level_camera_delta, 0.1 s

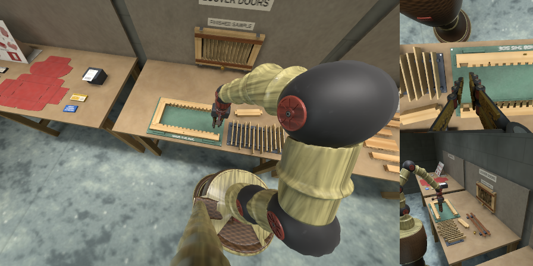R 106 729 382, -1 100 0, -98 -1 18, 15. Base. Head 11 66. Camera 846, 0 91 41, 100 0 0

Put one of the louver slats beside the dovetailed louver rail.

R552503496500500499500 B500500500
